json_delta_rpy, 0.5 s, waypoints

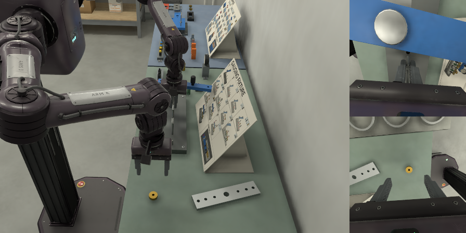R 409 -348 1042, 0 0 -100, -100 0 0, 72. L 468 122 935, 0 -3 -100, 100 -6 0, 9. Base. Camera 464 -946 1754, 1 77 -64, 100 1 3

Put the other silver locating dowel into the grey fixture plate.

{"right": {"position": {"x": -0.1, "y": 1.6, "z": 0.6}}, "left": {"position": {"x": -0.2, "y": 14.0, "z": -6.4}, "rotation": {"roll": -4.4, "pitch": -0.1, "yaw": -6.8}, "grip": 0.00}}
